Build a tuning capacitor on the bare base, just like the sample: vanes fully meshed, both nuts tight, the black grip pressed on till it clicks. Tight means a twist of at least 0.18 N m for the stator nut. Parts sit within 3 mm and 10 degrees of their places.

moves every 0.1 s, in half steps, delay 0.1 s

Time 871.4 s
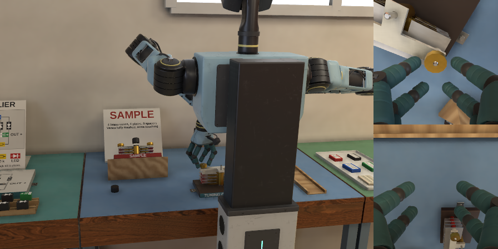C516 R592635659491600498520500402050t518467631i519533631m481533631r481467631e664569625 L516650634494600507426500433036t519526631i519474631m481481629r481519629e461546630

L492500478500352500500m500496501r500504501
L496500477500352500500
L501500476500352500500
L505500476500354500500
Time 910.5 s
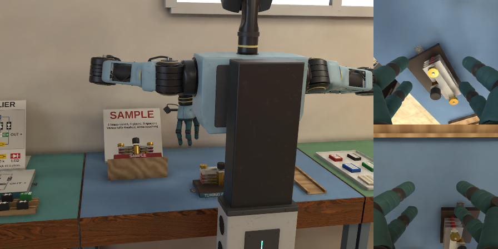C516 R592635659491600498520500402050t518467631i519533631m481533631r481467631e664569625 L505628637508600497532500595065t519540631i519459631m481460631r481540631e432561607

hold
hold
hold
hold
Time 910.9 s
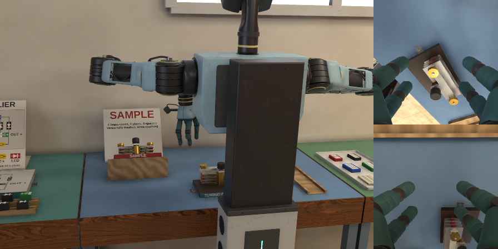C516 R592635659491600498520500402050t518467631i519533631m481533631r481467631e664569625 L505628637508600497532500595065t519540631i519459631m481460631r481540631e432561607

done
